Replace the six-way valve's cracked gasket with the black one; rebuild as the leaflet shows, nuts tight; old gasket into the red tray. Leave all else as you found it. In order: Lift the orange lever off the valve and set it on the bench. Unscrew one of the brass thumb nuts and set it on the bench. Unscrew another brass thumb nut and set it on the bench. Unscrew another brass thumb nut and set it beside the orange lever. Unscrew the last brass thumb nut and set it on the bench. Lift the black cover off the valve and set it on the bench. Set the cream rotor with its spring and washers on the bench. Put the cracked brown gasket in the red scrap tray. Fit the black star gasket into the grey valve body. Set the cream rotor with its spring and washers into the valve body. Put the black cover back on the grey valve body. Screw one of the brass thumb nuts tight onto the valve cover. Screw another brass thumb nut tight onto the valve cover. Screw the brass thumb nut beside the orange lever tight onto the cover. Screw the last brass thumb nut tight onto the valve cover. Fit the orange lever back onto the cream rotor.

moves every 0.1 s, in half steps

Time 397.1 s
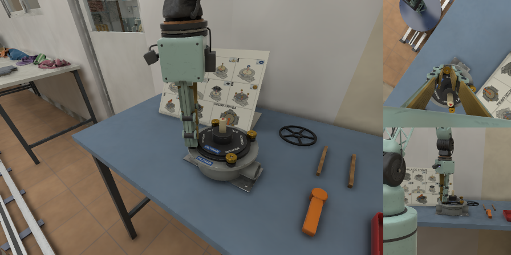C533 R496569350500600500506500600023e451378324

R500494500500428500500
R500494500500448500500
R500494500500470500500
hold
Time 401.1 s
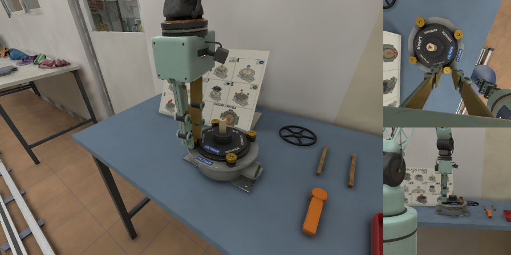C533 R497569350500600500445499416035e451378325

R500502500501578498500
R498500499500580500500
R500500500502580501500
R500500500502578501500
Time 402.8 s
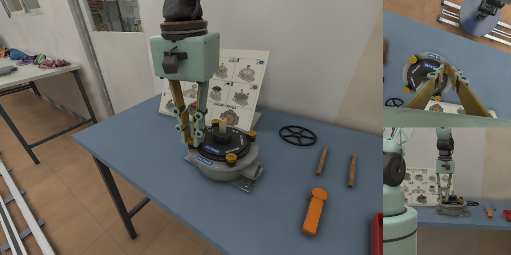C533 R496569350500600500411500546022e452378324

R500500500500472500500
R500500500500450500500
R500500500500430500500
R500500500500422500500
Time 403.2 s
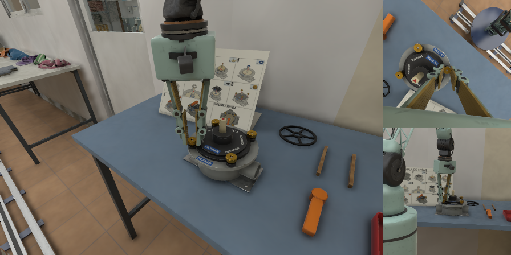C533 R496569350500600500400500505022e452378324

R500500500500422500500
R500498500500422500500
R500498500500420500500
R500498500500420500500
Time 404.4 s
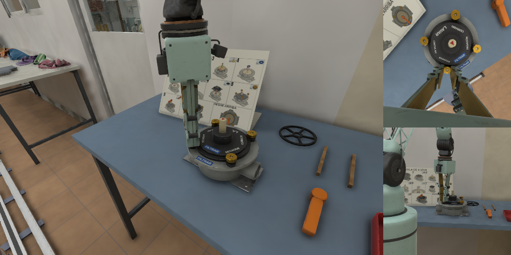C533 R496569350500600500520500402022e452378325

R500498500500422500500
R500498500500422500500
R500496500500420500500
R500496500500420500500
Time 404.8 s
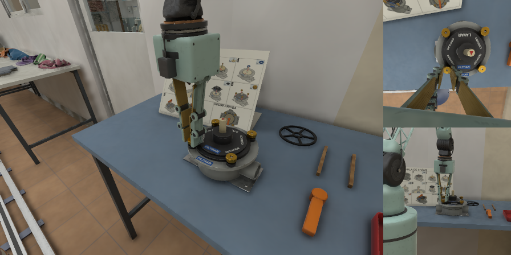C533 R496569350500600500572500431022e451378325

R500496500500420500500
R500496500500422500500
R500496500500422500500
R500496500500422500500
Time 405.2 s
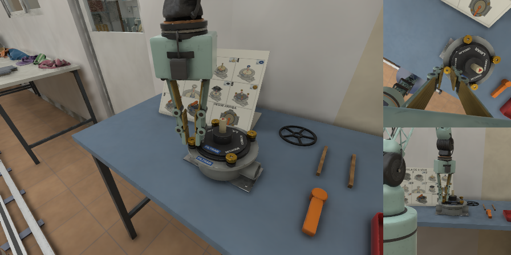C533 R496569350500600500599500484022e451378325

R500496500500420500500
R500496500500420500500
R500496500500422500500
R500496500500422500500
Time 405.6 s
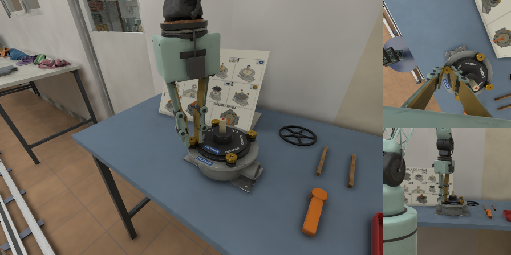C533 R496569350500600500590500544022e451378325

R500496500500420500500
R500496500500420500500
R500494500500422500500
R500494500500422500500
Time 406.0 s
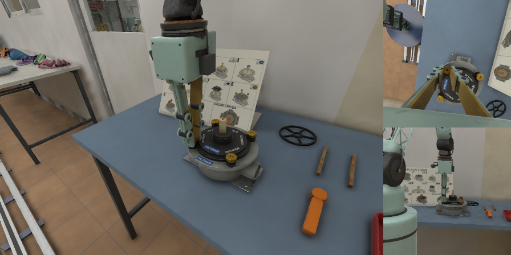C533 R496569350500600500549500587022e451378325

R500494500500420500500
R500494500500420500500
R500494500500422500500
R500494500500430500500
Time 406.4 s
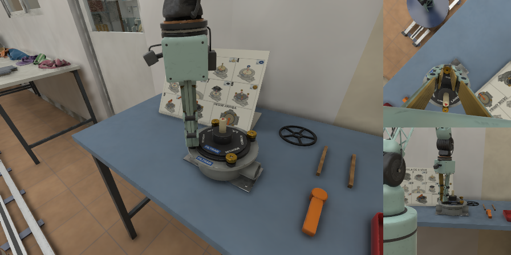C533 R496569350500600500491500600022e451378325

R500494500500448500500
R500494500500468500500
hold
hold
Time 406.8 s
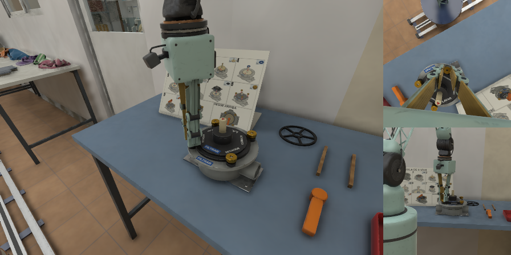C533 R496569350500600500471500596022e451378325

hold
R500494500500500500513
hold
hold
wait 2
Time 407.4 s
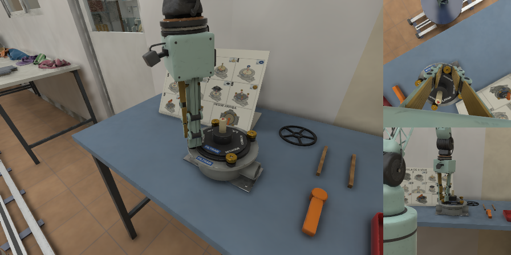C533 R496568350500600500471500596035e451377324

hold
R498500499500506500500
R498500499500520500500
R500500500500538500500
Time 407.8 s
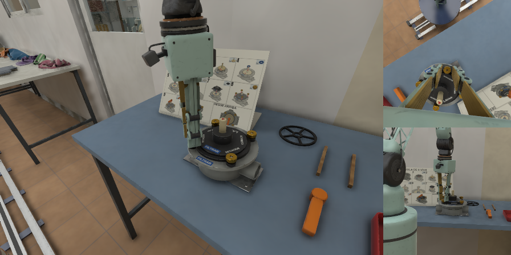C533 R496568350500600500478500598035e451377324

R500502500500560500500
R500502500500574500500
R500500500500578500500
R500500500500580500500
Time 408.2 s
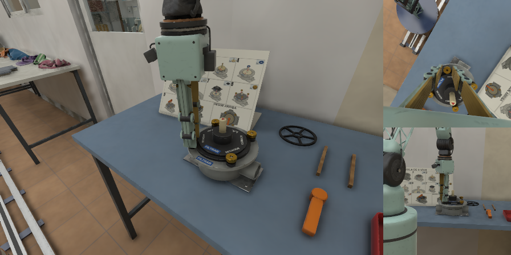C533 R496568350500600500529500596035e451378324

R500500500500580500500
R500500500500580500500
R500500500500578500500
R500500500500578500500
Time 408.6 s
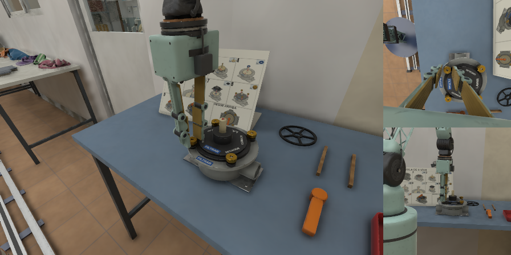C533 R496568350500600500579500562035e451378324

R500500500500580500500
R500500500500580500500
R500500500500578500500
R500500500500578500500
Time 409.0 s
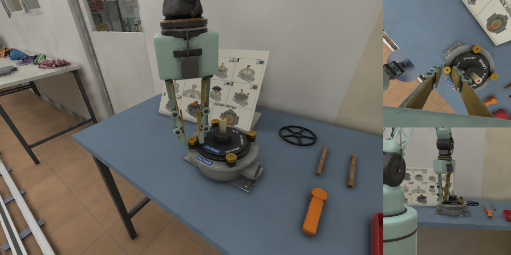C533 R496568350500600500600500506035e451378324

R500500500500580500500
R500502500500580500500
R500502500500578500500
R500500500500578500500
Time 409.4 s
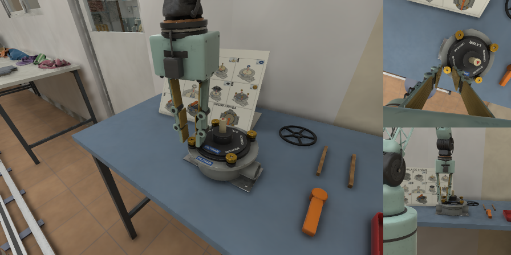C533 R496569350500600500585500448035e451378324

R500500500500580500500
R500500500500580500500
R500500500500578500500
R500500500500578500500
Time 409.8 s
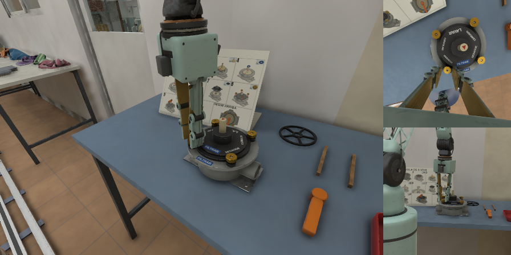C533 R496569350500600500540500408035e451378324

R500500500500578500500
R500500500500580500500
R500500500500580500500
R500500500500578500500
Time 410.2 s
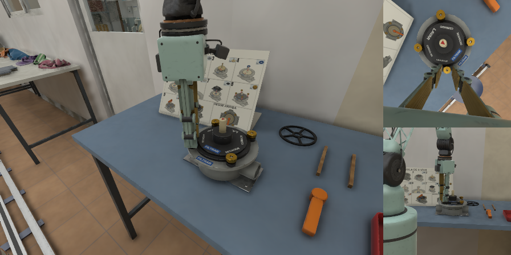C533 R496569350500600500480500402035e451378324

R500500500500578500500
R500500500500580500500
R500502500500580500500
R500502500500578500500
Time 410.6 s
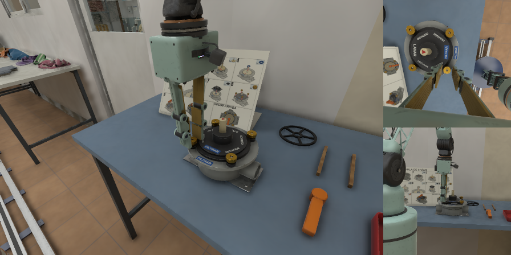C533 R496569350500600500427500431035e451378324

R500500500500578500500
R500500500500578500500
R500500500500578500500
R500500500500580500500
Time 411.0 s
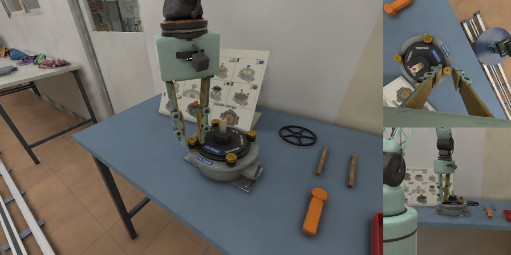C533 R496569350500600500401500484035e451378324

R500500500500580500500
R500500500500576500500
R500500500500560500500
R500500500500542500477
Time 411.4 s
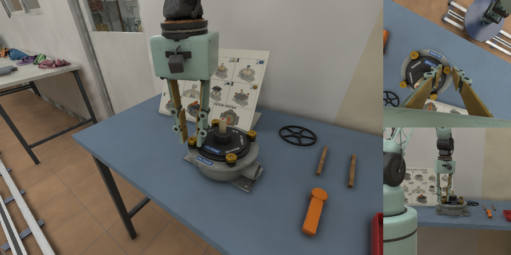C533 R496569350500600500408500539035e451378324

R500500500500522500500
hold
hold
hold
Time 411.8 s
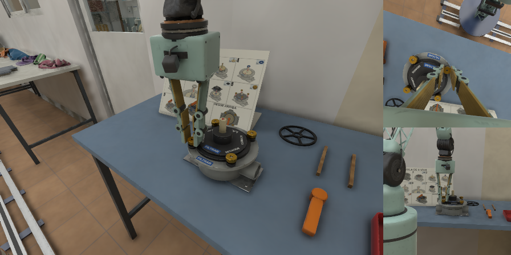C533 R496569350500600500412500548022e451378324

hold
R500500500500498500500
R500500500500488500500
R500500500500472500500
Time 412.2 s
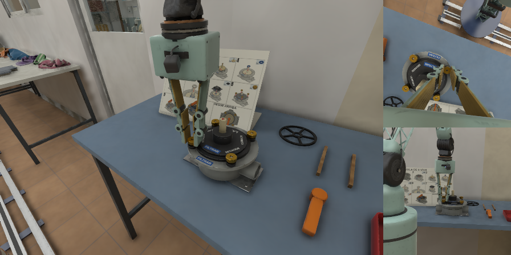C533 R496569350500600500409500541022e451378324

R500500500500450500500
R500500500500430500500
R500500500500422500500
R500500500500422500500
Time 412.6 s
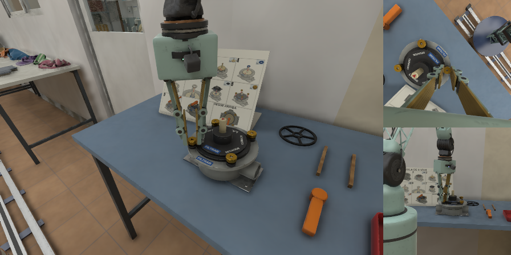C533 R496569350500600500400500490022e451378324

R500500500500422500500
R500500500500420500500
R500500500500420500500
R500498500500422500500
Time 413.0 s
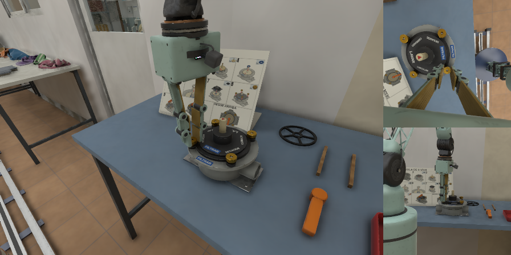C533 R496569350500600500424500435022e451378325

R500498500500422500500
R500498500500420500500
R500498500500420500500
R498498499500422500500
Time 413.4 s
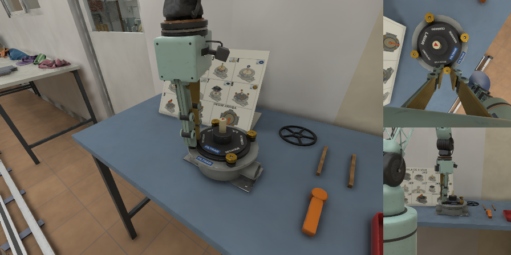C533 R496569350500600500475500403022e451378325

R498498499500422500500
R498498499500422500500
R498498499500420500500
R498498499500420500500
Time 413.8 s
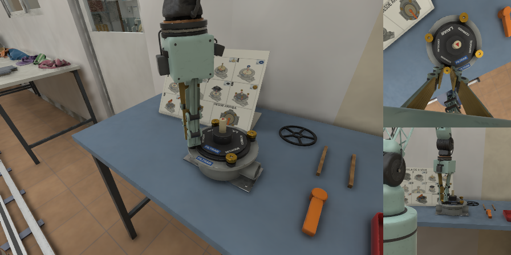C533 R496569350500600500535500406022e451378325

R498498499500422500500
R498498499500420500500
R498498499500420500500
R498496499500422500500
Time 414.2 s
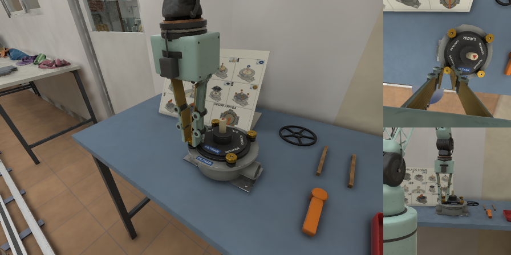C533 R496569350500600500582500443022e451378324

R500496500499422502500
R500496500500420500500
R500496500500420500500
R500496500500422500500
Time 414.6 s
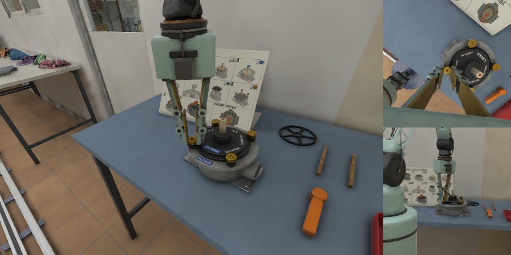C533 R496569350500600500600500500022e451378324

R500496500498422499500
R500496500500420500500
R500496500500420500500
R500496500500420500500
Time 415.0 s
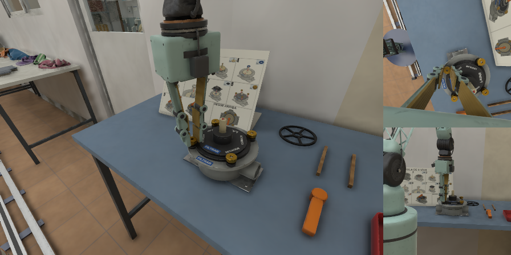C533 R496569350500600500582500557022e451378324

R500496500498420499500
R500496500500422500500
R500496500500422500500
R500496500500422500500
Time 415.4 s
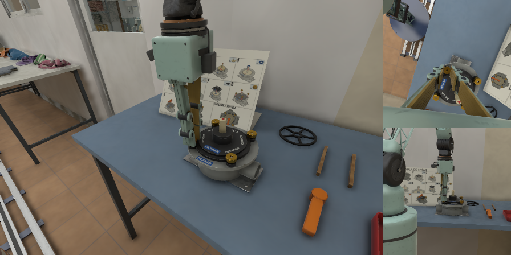C533 R496569350500600500535500594022e451378324

R500496500500420500500
R500494500500420500500
R500494500501430498500
R500494500500448500500
